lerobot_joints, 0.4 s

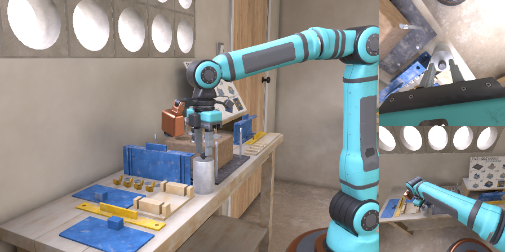R joints -34 0 103 0 77 -20, 547 332 120, 0 0 -100, -81 58 0, 34. Camera 304 1252 385, 29 -94 -20, -96 -30 -1
{"j1.pos": -34.4, "j2.pos": -0.3, "j3.pos": 103.5, "j4.pos": -0.2, "j5.pos": 76.8, "j6.pos": -19.8, "grip.pos": 31}

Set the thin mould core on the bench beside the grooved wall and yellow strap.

{"j1.pos": -30.4, "j2.pos": -2.3, "j3.pos": 102.5, "j4.pos": 0.0, "j5.pos": 79.6, "j6.pos": -27.8, "grip.pos": 31}
